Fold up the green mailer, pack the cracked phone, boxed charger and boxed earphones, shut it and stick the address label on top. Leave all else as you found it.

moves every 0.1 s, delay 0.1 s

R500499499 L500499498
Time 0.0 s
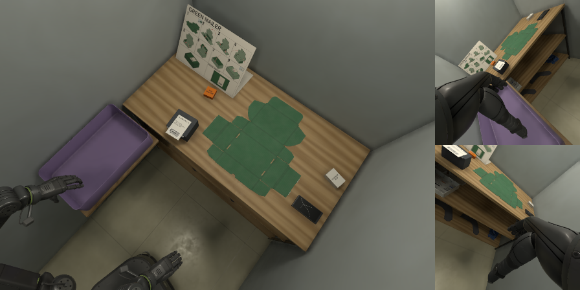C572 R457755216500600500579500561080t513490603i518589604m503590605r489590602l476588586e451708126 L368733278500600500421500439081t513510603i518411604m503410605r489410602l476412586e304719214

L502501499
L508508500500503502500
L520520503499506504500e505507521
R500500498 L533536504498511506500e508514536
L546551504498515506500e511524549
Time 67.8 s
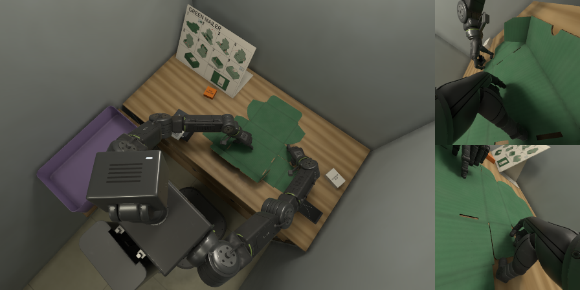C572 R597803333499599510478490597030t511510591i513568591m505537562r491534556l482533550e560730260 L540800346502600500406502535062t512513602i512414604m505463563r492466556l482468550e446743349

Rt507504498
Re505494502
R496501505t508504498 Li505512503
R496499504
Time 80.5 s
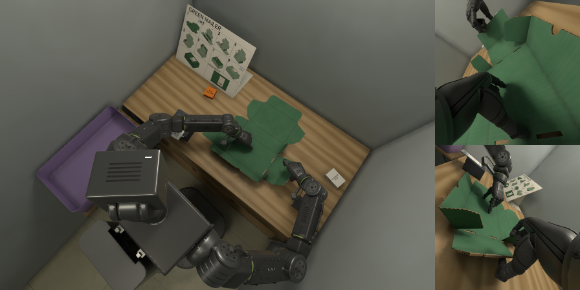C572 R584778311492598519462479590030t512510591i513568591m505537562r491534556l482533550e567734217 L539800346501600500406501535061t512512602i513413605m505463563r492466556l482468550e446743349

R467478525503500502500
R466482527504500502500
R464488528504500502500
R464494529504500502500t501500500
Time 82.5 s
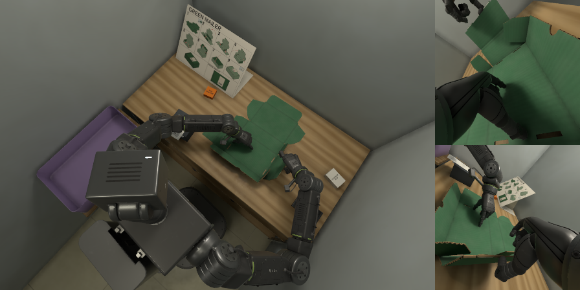C572 R579767315493598521470478593030t513510591i513568591m505537562r491534556l482533550e569731216 L539800346502600500406501535061t512512602i513413604m505463563r492466556l482468550e446743349

R502497501
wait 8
Li504512503
hold
hold
hold
hold
R493500504501499500500t500496503i499505504 L497508499500501501500t500490503i501511502
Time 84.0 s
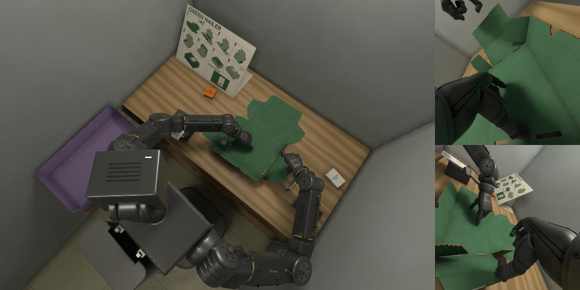C572 R580766315494598520472479594030t513510591i513568591m505537562r491534556l482533550e569730216 L539800346502600500406501535061t512512602i513413604m505463563r492466556l482468550e446743349

R485500507502498501500t500491509i499510511 L497498499500500500500t500486499i500514493
R470499513503496501500t500488512i499515513 L497480499499500498500t501479491i500515490
R457498518503495501500t499484509i501513508 L497460499498499496500t501480489i501516488
R448498520504494501500t502489504 L496443499497498493500t501489490i500502494
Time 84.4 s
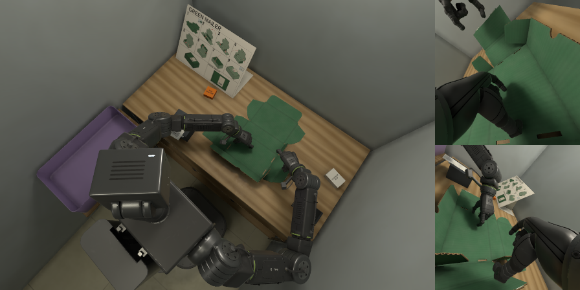C572 R572767319492597522468477592051t513497603i512585604m505537562r491534556l482533550e568733217 L539795346503600499406503534034t513493596i513429595m505463563r492466556l482468550e443742351

R448502520503494501500t501494501i501503500 L493439497496498490500i500503496
R459516518499495500500t500498500 L487449495496495488500t500491499i501510498m500500498r500500499
R473531515494496498500 L481463494497492488500t500502500i500502499m500500499r500500499
R487546512489498496500 L473483492498487491500t500496499i500505499
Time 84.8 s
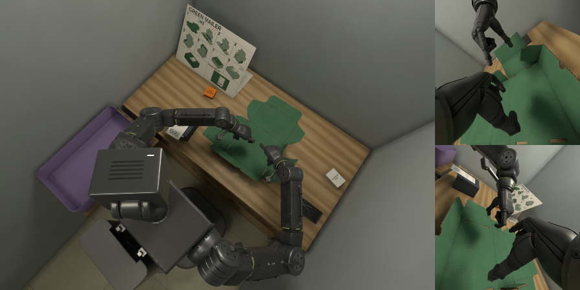C572 R557771326491597521463477590059t513491604i513588604m505537562r491534556l482533550e565737223 L536777345516599496406516529024t513486592i513436591m505463561r492466555l482468550e434740354

R496555509486499494500 L467497491499482494500t500503499i499496500m500500501r500500501
R500558506485500493500 L463506490499479496500r500500501
R502556505486500493500 L461509490499479496500
R501547503490500495500 L461510490500479497500
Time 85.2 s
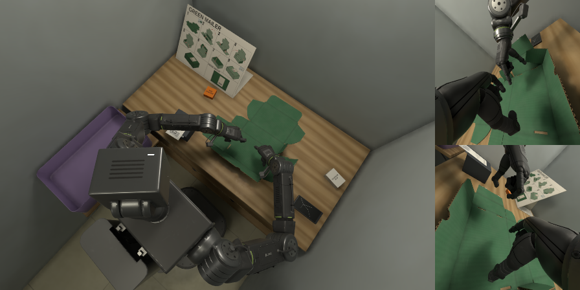C572 R557790328497600504461495592059t513491604i513588604m505537562r491534556l482533550e561740233 L525778342522597499403522507028t513489591i513432591m505463562r492466556l482468550e418744349

R501537501 L461510490500478497500
R500526499 L462510490500478497500
R500517499 L462510490501478497500
R500513499 L466509491501481498500
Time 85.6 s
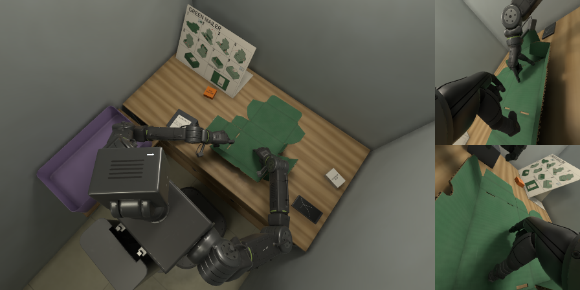C572 R557800329499600500461500592060t513490603i513588604m505537562r491534556l482533550e558743236 L512781339526597505405526482029t513489591i513432591m505463562r492466556l482468550e404748337

R500513498 L473508493501484498500
R500513498 L484506497500490499500
hold
R501513498 L499502500
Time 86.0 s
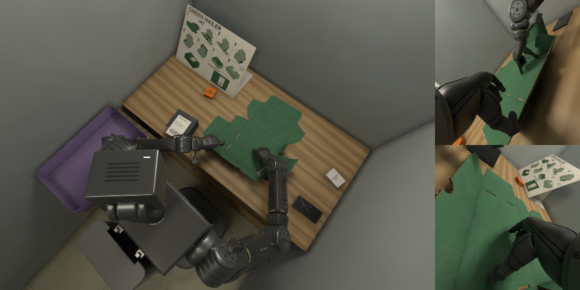C572 R557801329500600500461500592061t512489603i512588604m505537562r491534556l482533550e558743237 L504783337527596509409528469029t513489591i513432591m505463562r492466556l482468550e397750328

Rt502502501
Rt502503501
hold
Rt502504501
hold
Ri501500500 L504501501
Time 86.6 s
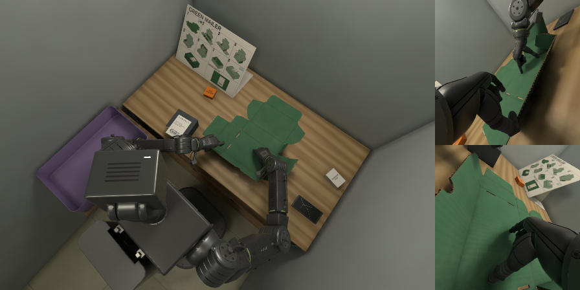C572 R557801329500600501461500592061t512489603i513588604m505537562r491534556l482533550e558743237 L504783337526596509409528469029t513489591i513432591m505463562r492466556l482468550e397750327

Rt502505501 L504501502
hold
Rt502506501 L502501501
hold
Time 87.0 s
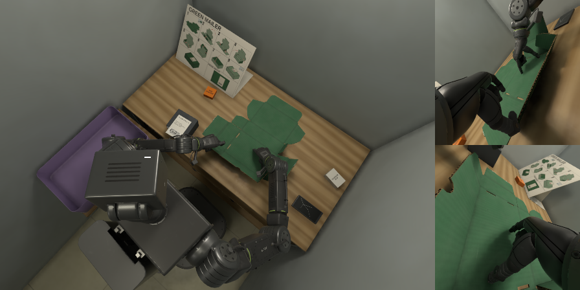C572 R557801329500600500461500592061t513489603i513590604m505537562r491534556l482533550e558743237 L505783337526596509409528469029t513489591i513432591m505463562r492466556l482468550e398750328

hold
Rt502506501i500498501
hold
Rt501505501i500497501
L502507501
Ri500497501 L502518501
L501528501
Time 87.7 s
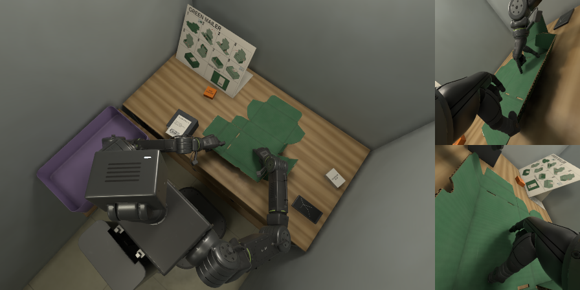C572 R557801329500600500461500592061t513489602i513589604m505537562r491534556l482533550e558743237 L505785337526596509409528469029t513489591i513432591m505463562r492466556l482468550e398751327

Ri501496501 L501533501
L501531501
L501525501
L503515503
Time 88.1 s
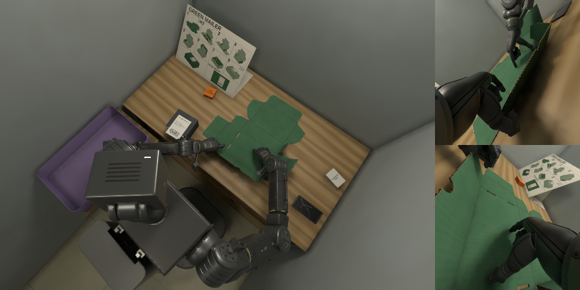C572 R557801329500600500461500592062t513489602i513589603m505537562r491534556l482533550e558743237 L505795337526596509409528469029t513489591i513432591m505463562r492466556l482468550e398752324

L506503509500501500500
Ri500495501 L510492516500503500500
Ri500494502 L515484523500504500500
Ri500492502 L522481526500506500500
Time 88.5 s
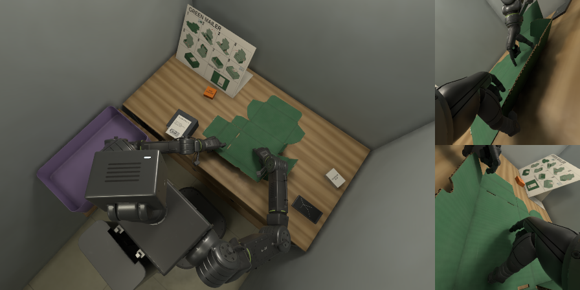C572 R557801329500600500461500592062t512489602i513589603m505537562r491534556l482533550e558743237 L508794342527596508408528471029t513489591i513432591m505463562r492466556l482468550e401751329

Rt502506501i500491503 L529483524500509500500
Ri501489503 L535485517500512500500
Ri501488503 L538488506500514500500
Ri501486503 L537490493500514500500
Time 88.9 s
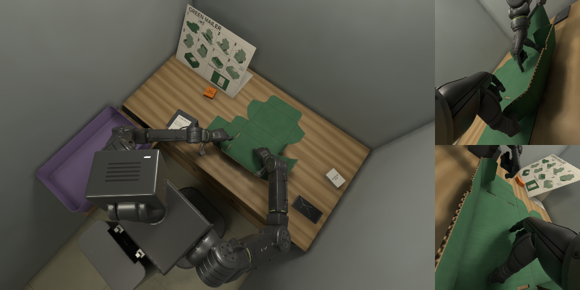C572 R557801329500600501461500592062t513488602i513589604m505537562r491534556l482533550e558743237 L518789347527596505406528483030t513490591i513432591m505463562r492466556l482468550e410748341

L532492480500513500500
Ri500486503 L525496470499511500500
L518501464499508500500
L511506464499505500500t501499499
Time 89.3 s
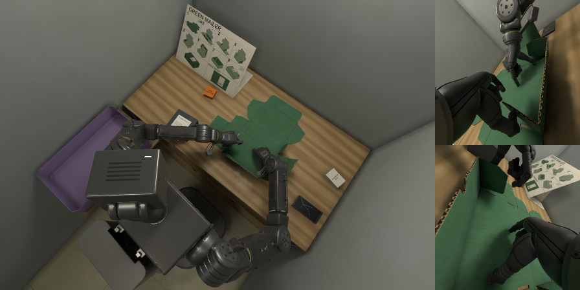C572 R557801329500600501461499592062t513488602i513588604m505537562r491534556l482533550e558743237 L527787339528596502404528496029t512490591i513432591m505463562r492466556l482468550e419749343

L505509467500503500500
L501512473
L500512478t501500500
Rt501507501 L499506489t501501500
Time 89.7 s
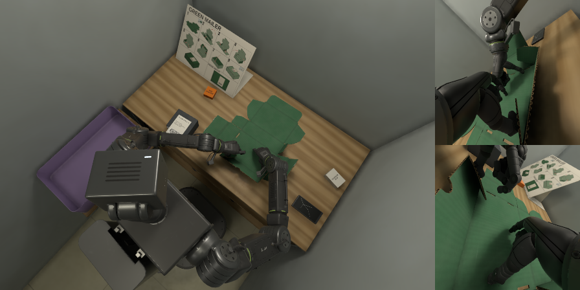C572 R557801329500600501461499592062t513488602i513588604m505537562r491534556l482533550e558743237 L528791329528596501404528499028t512489590i513432591m505463562r492466556l482468550e420753337

L500496503
L497482516500499500500
Rt501507502 L492469525500498500500t501501500
L487464524500497500500t501501500
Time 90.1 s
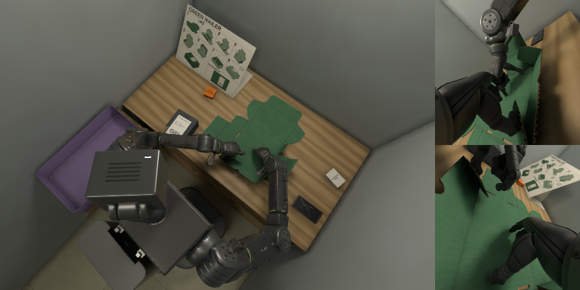C572 R557801329500600501461499592062t512488602i513588604m505537562r491534556l482533550e558743237 L527786332528596501404528498029t513489591i513432591m505463562r492466556l482468550e419751340

L484466518500497500500
L486476510t499500500
L492487505t499500500
hold
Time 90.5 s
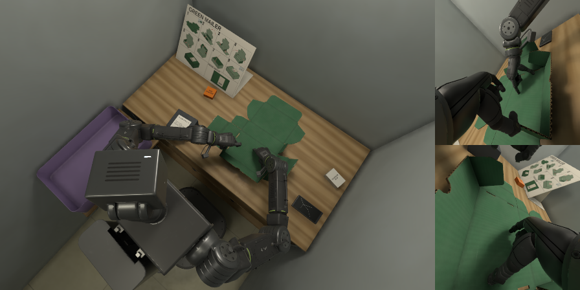C572 R557801329500600501461499592062t512487602i512588604m505537562r491534556l482533550e558743237 L522776336528596502404528495029t513490591i513432591m505463562r492466556l482468550e414747344

hold
Ri501487503
hold
hold
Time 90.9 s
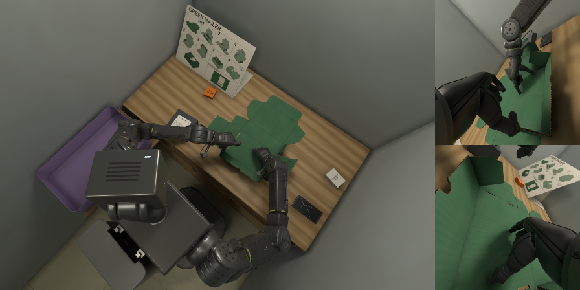C572 R557801329500600501461499592062t512488602i513588604m505537562r491534556l482533550e558743237 L522776336528596502404528495029t513490591i513432591m505463562r492466556l482468550e414747344

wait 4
Ri501486503
hold
hold
hold
L501501508499496502500
L500501517499492504500
L499502528498487506500
L498503536498483508500e507498505
